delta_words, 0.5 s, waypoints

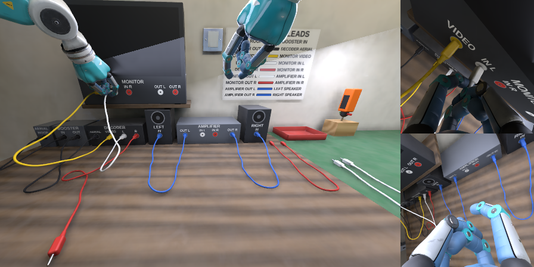R 79 -24 315, -26 76 60, 30 66 -69, 0, tips 0 18 96, 15 0 123, 0 -16 68, -15 0 123. L -311 31 479, -3 78 63, -3 -63 78, 0, tips 0 -18 95, 3 0 117, 0 16 68, -4 0 118. Base. Head 0 20. Camera 1061, 0 34 94, 100 0 0

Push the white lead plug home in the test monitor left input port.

R down 2 away 4 tipaway 0t500506489i500500500m500499510r500500500 L up 3 away 3 tipaway 1t500494490i486500491m500501509r514500490 B500500500
